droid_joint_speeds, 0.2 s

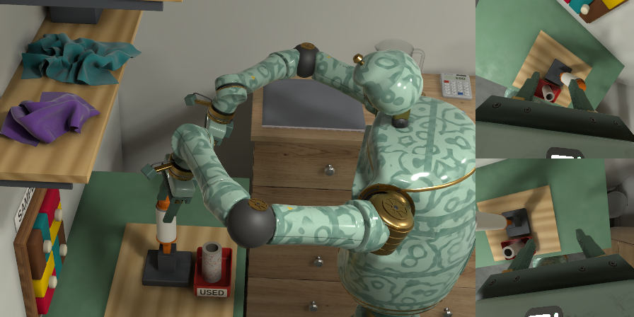R joints 98 32 -87 97 -133 98 22, 552 -119 262, 33 8 -94, 24 -97 0, 80. L joints 118 40 -104 99 -116 91 -117, 549 191 319, 33 -3 -94, 49 -85 20, 58. Torso joints 364. Base. Camera 64 1539 1481, 19 -79 -58, -97 -25 3

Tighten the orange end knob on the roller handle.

done
